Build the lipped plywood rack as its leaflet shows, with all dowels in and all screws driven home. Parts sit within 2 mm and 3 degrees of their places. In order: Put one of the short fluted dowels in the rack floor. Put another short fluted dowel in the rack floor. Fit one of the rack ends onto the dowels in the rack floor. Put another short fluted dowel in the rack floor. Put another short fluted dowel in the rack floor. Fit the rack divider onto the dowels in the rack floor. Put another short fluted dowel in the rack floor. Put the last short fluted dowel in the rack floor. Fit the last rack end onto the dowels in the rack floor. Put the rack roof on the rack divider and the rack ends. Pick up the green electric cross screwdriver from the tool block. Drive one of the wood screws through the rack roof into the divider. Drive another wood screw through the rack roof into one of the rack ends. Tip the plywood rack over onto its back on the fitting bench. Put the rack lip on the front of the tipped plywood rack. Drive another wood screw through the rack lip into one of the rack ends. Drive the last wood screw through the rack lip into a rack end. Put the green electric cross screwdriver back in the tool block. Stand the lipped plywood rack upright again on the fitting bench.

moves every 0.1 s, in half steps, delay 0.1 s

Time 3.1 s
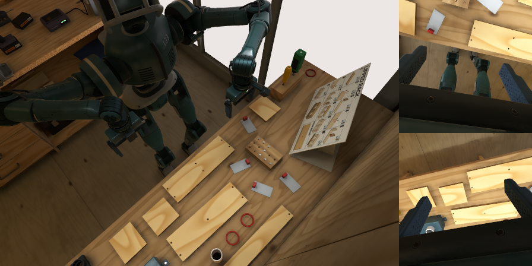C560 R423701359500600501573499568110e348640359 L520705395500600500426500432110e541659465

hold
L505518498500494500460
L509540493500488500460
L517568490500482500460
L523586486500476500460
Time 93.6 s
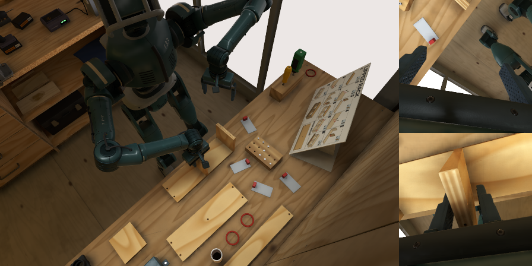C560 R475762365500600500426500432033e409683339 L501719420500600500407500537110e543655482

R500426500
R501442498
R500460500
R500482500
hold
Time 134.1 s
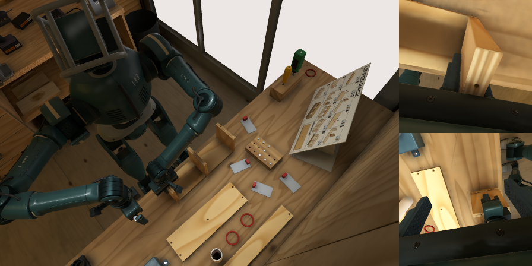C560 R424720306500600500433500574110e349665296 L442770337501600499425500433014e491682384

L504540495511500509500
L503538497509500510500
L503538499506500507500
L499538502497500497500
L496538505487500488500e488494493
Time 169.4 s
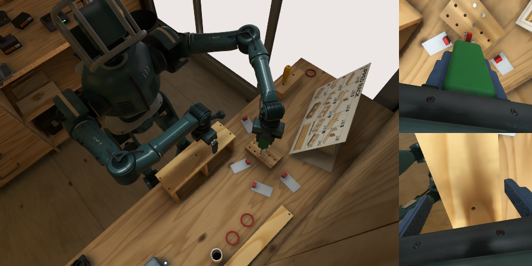C560 R483737375500600500569500427110e426677325 L544740374500600500596500471042e531671447

L501508501
hold
hold
hold
hold
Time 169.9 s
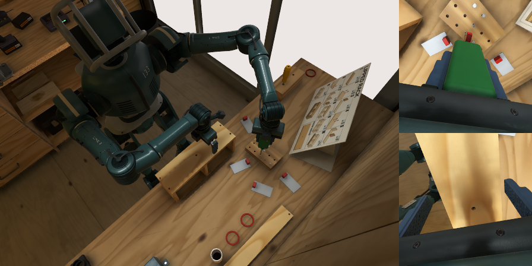C560 R483737375500600500569500427110e426677325 L544740374500600500596500471042e531671447

hold
hold
L500508500
hold
hold
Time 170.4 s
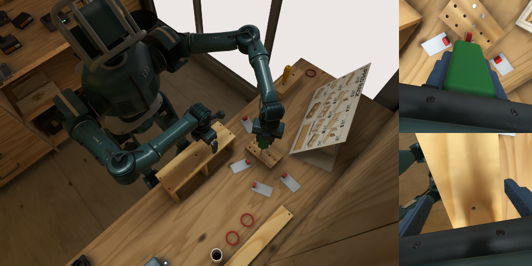C560 R483737375500600500569500427110e426677325 L544740374500600501596500471042e531671446

hold
hold
L499494501
L499478501e497484506
L500462500
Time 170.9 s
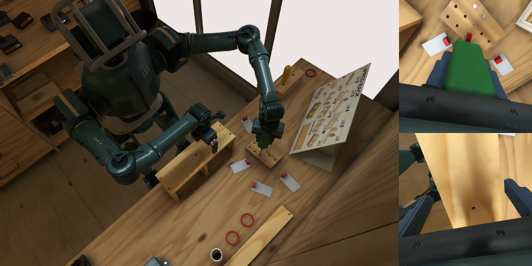C560 R483737375500600501569500427110e426677325 L544740375500600501596501471042e531671447

L499456499
L499460499
L500470500
L500482500
hold
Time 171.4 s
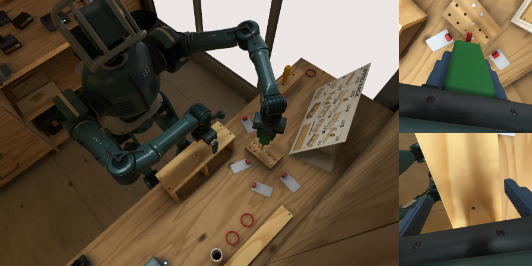C560 R483737375500600500569500427110e426677325 L544731374500600500596500471042e530667447

hold
L500498500
R497500497 L497496500500502500500
R487500488 L486480498500508500500
R471500473 L470462497499516499500
R452500455 L450438495499524499500
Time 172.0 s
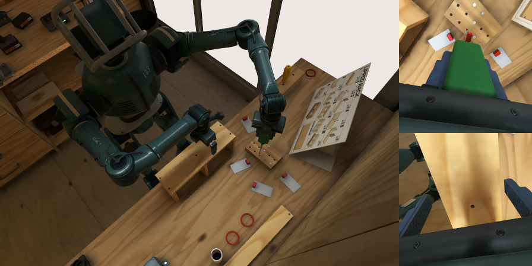C560 R482737373500600500569500427110e425677324 L542728374500600500594500467042e530666448

R436500440 L436418492500532500500
R424500429 L425406490501538501500
R418500424 L420404489501542501500e483454489
R415500424 L418402489500542500500e478448485
R415500424 L413406490500542500500
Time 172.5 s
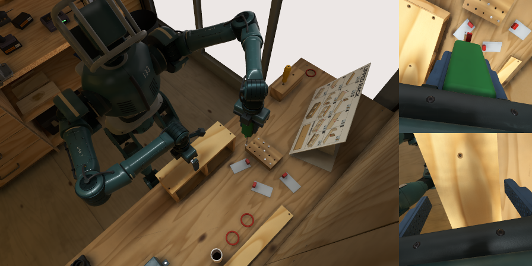C560 R463737355500600501569500427110e406676310 L524705372500600500578500438042e527657447

R415500421499500501500 L402428488500546500500
R415500421 L391456486500548500500
R415500421 L383490484500546500500
R418500424e385500494 L383518484500544500500
R425500430e401500504 L391532486501540501500
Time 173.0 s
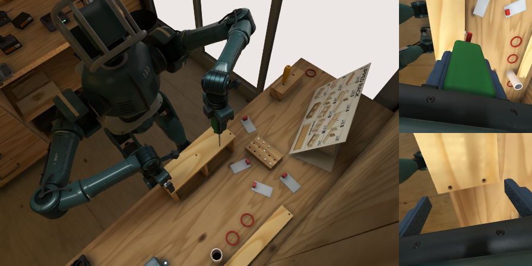C560 R440737334500600501569500428110e375678302 L496693368500600499545499411042e522648440

R437500441e418502509 L405532488501534501500
R453500456 L430526490500524500500
R469500471499500501500 L454518493500516500500
R485500486 L479506497
L493500499499502501500
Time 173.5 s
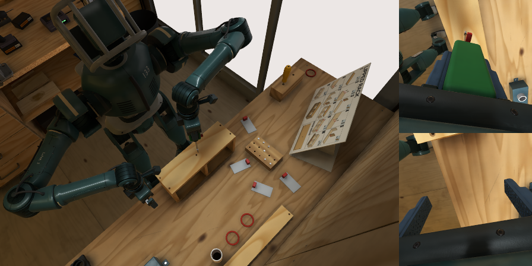C560 R427737322500600501569500428110e354678303 L476700366500600500522500402042e518648428

L500498500
hold
L500500500
L494508497
L491514495
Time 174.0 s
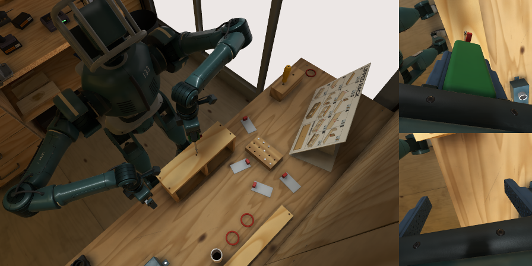C560 R427737322500600500569500428110e354678303 L476701366500600499522499402042e518648428

L493510496
hold
hold
hold
L500502500
L499506501
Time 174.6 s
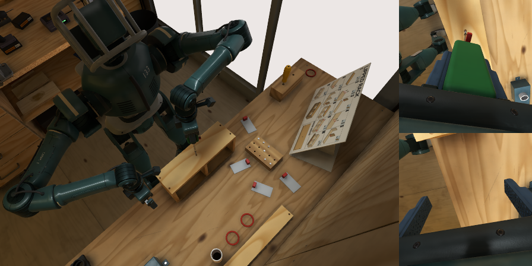C560 R427737322500600500569500428110e354678303 L474703365500600499522499402042e517649427

L500510503e499498501
L501512501
L501514499
L500514500
L500508500
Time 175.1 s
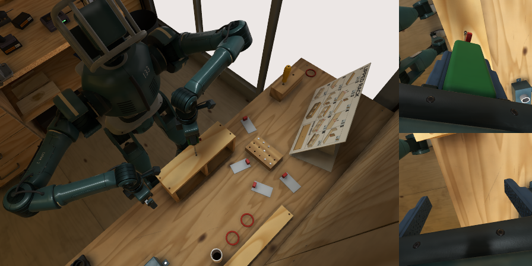C560 R427737322500600500569500428110e354678303 L474706365500600500522500402042e518649427

hold
hold
hold
L499504501
L499510501
L500512500
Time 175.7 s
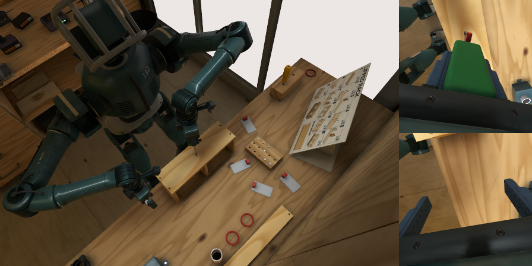C560 R427737322500600500569500428110e354678303 L474708365500600499522499402042e518650427

L500512500
hold
hold
L500514500
hold
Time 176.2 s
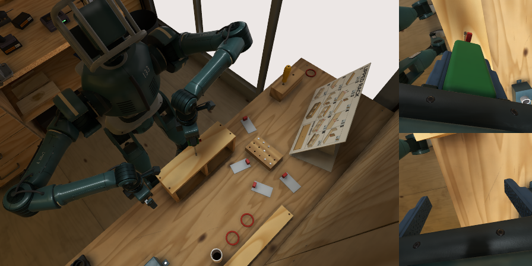C560 R426737322500600500569500428110e354678303 L474708365500600499522499403042e518650426

L500512500
hold
hold
L500512500
hold
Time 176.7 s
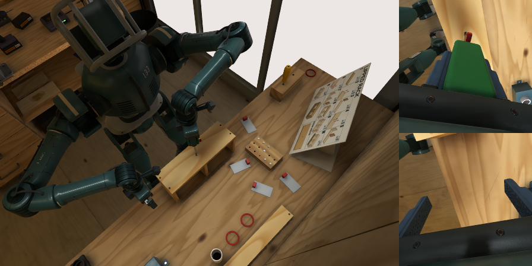C560 R426737322500600500569500428110e354678303 L474709365500600500522499403042e518651426

hold
hold
L500512500
hold
L500514500
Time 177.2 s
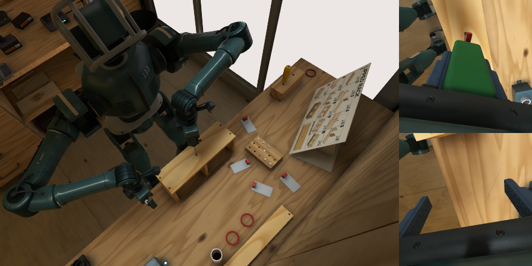C560 R426737322500600500569500428110e354678303 L474709366500600499522499403042e518651426

L501518499
hold
L501520499
hold
L500520500
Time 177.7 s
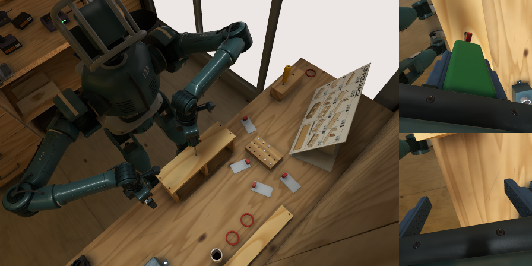C560 R426737322500600500569500428110e354678303 L474709366500600499523499403042e518651426

L500520500
hold
L501520499
L501520499
hold
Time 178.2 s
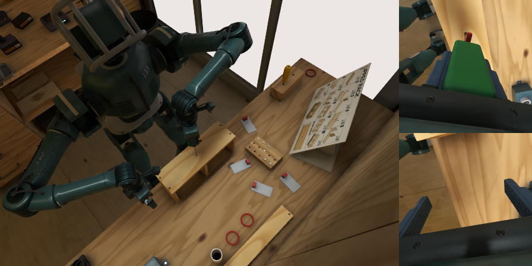C560 R426737322500600500569500428110e354678303 L474709366500600499523499403042e518651426

hold
hold
hold
L500518500
L500520500
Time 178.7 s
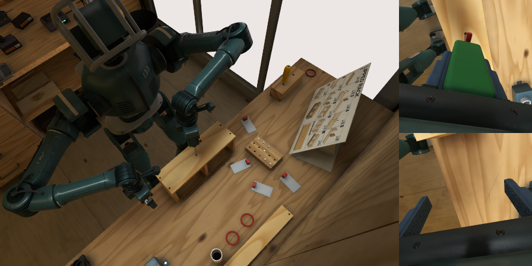C560 R426737322500600500569500428110e354678303 L474710366500600500523499403042e518651426

L500522500
L501524499
L503526500
L503528500
hold
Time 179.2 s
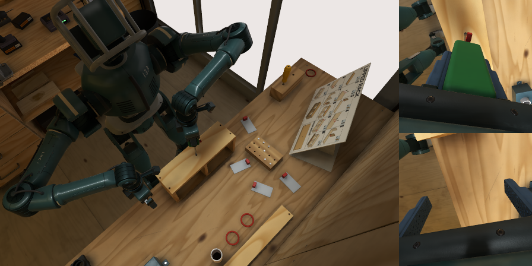C560 R426737322500600500569500428110e354678303 L474710366500600499523499403042e518651426

hold
L500528500
hold
hold
L503528500
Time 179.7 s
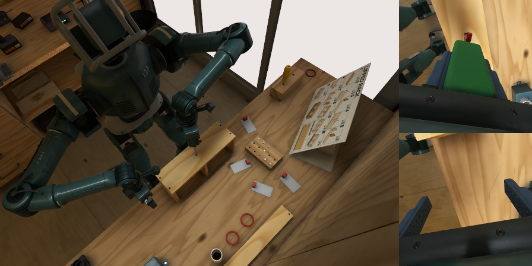C560 R426737322500600500569500428110e354678303 L474711366500600499523499403042e519652426

hold
hold
L500528500
hold
L501528499
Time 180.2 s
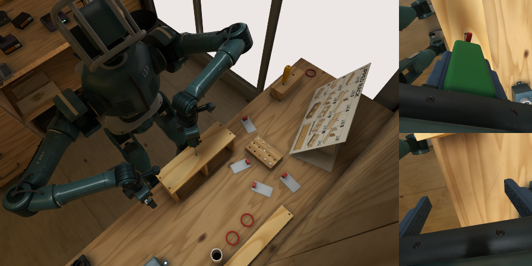C560 R426737322500600500569500428110e354678303 L474711366500600499523499403042e519652426

hold
L503528500
hold
L500528500
L500528500
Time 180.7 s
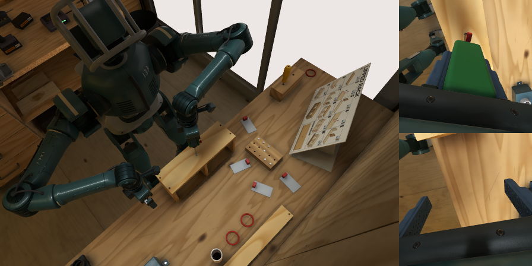C560 R426737322500600500569500428110e354678303 L474712366500600499523499403042e519652426

hold
L503528500
L503528500
hold
L500528500
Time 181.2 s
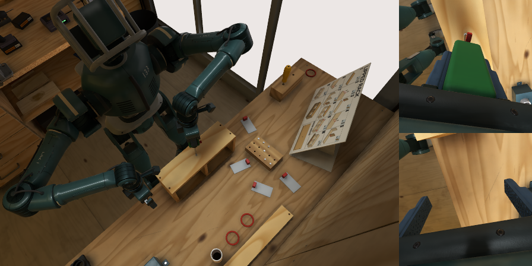C560 R426737322500600500569500428110e354678303 L474712366500600499524499403042e519652426

L500528500
hold
L501528499
hold
hold
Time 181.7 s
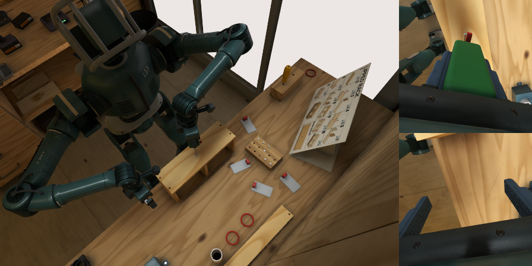C560 R426737322500600500569500428110e354678303 L474712366500600499524499403042e519652426

L501528501
hold
hold
hold
L501530501
hold
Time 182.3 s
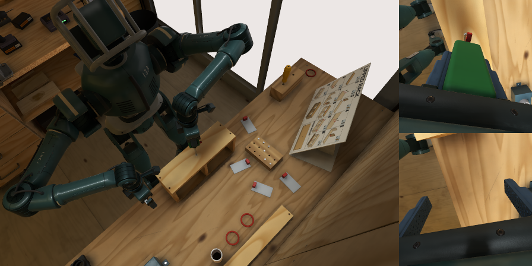C560 R426737322500600500569500428110e354678303 L474712366500600499525499403042e519652426

hold
hold
L501528501
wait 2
L501514501
L501498501
L501482501
L499468501
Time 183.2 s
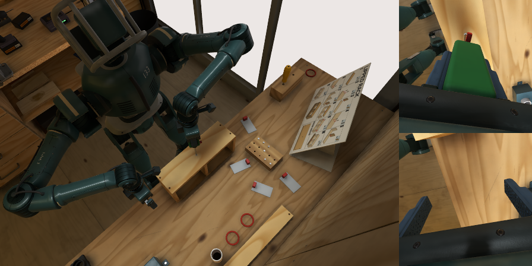C560 R427737322500600501569501428110e354679303 L474712366499600499522499403042e519653427

L499462501
L499468499
L500482500
L500494500
hold
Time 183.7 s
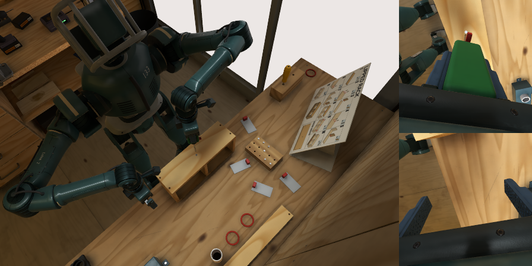C560 R427737322500600500569500428110e354678303 L474705366500600500522500402042e518650427

hold
L520500502500492500500
L544500503500484500500
L571502503500474500500
L592504504500466500500e521510542
L609506506500462500500e521512547
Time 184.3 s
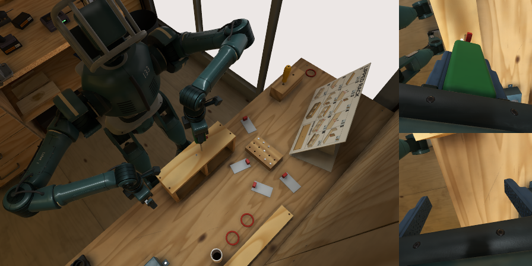C560 R427737322500600500569500428110e354678303 L483705366500600500533500406042e521651431

L619508507500458500500e520516543
L619520507500454500500e518520536
L615532506499454499500e517524529
L609548503499456499500e515528519
L605558505500456500500
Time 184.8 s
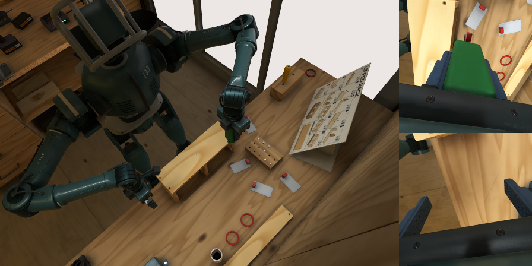C560 R427737322500600500569500428110e354678303 L514710368500600500567500426042e526656442

L602566505500456500500
L598568504500456500500
L588562503499460499500
L575552502500466497500
L554536501500476497500
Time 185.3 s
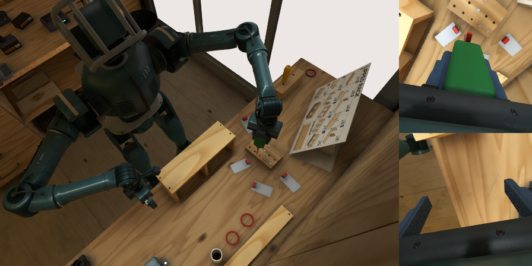C560 R427737322500600500569500428110e354678303 L541728369499600500591501458042e529666443

L534522499499484499500
L515510498
L503502500500498500500
hold
hold
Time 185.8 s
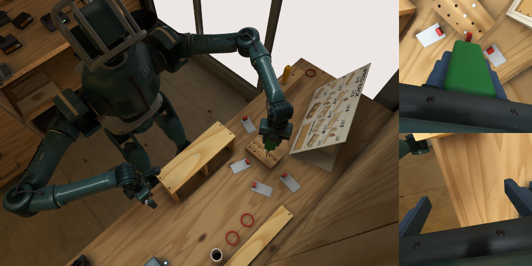C560 R427737322500600500569500428110e354678303 L549734369500600500596500471042e530669441

hold
hold
L499510499
L500522497
L501524499
L500516500
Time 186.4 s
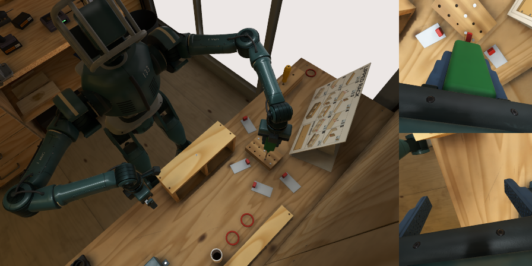C560 R427737322500600500569500428110e354678303 L549737369500600500596500471042e530671441

L499508501
hold
hold
L499502499
L499506499
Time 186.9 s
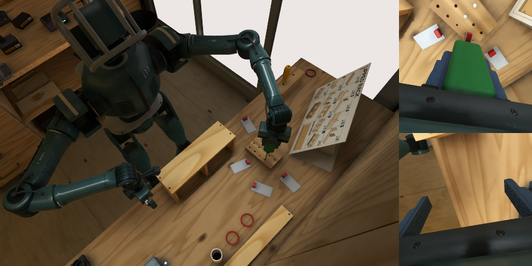C560 R427737322500600500569500428110e354678303 L549739369500600500596500471042e530672441

L500510500
L500510500
L500508500
R500500500
hold
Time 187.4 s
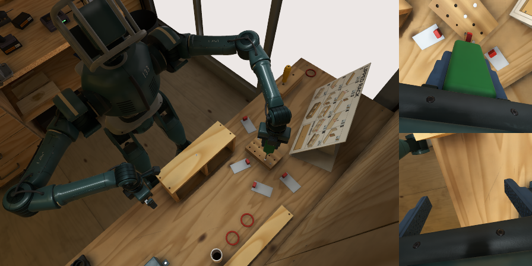C560 R426737322500600500569500428110e354678303 L549740369500600500596500471042e530672440

hold
hold
L500508500
L500510500
hold
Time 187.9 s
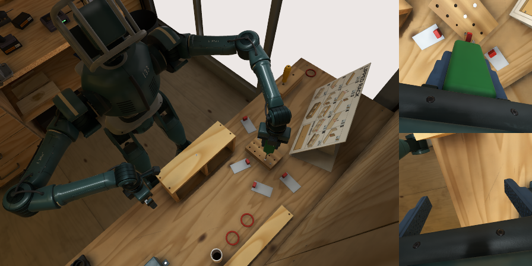C560 R426737322500600500569500428110e354678303 L549740369500600500596500471042e530672440

hold
hold
hold
L500496503
L499482501
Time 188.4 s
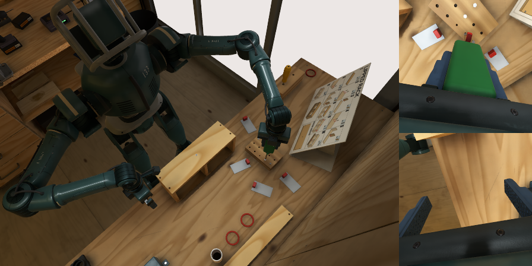C560 R426737322500600500569500428110e354678303 L549740369500600500596500471042e530672440

L500466500
L499456499
L500460500
L500470500e496480499
L500482500
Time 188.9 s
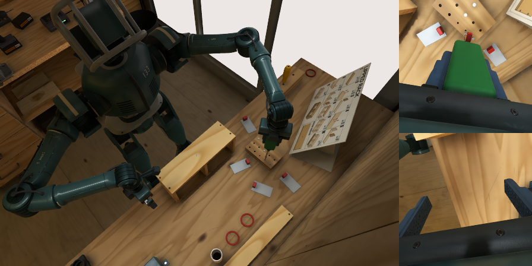C560 R427737322500600500569500428110e354678303 L549732369500600500596500471042e530669441

hold
L500496500
hold
R499498501 L497496500
R490484510 L483488495500504500500
R480466522 L466478490500510500500
R466442537 L440464482500518500500
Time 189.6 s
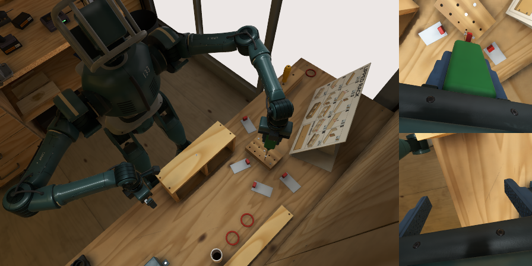C560 R425735324500600500569500428110e352677304 L547730368500600500595500469042e529666441

R456424547 L421454479500524500500
R450412554 L409446475500526500500
R447406557 L403444472500528500500
R446404561503500500500e471462517 L398442471501530501500
R446404561e474454519 L400440470501530501500
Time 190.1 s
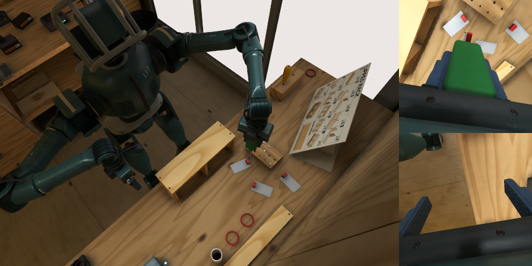C560 R414715335500600500569500428110e345671307 L527718363500600500587500450042e526661438

R444404560e481458518 L400442472500528500500
R444406560e489460517 L400442472500528500500
R458430545e493468513 L401442471500530500500
R481468520 L406446472500528500500
R496492504 L440466482500516500500
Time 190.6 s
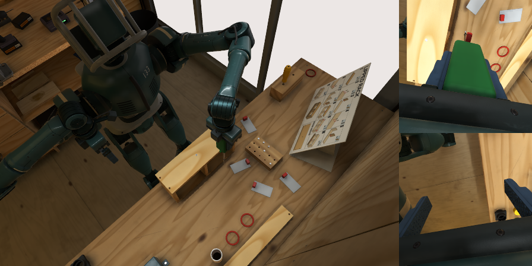C560 R400692350500600500569500427110e340661311 L500703355500600500569500428042e519652427

hold
L503498500500500503500
hold
hold
hold
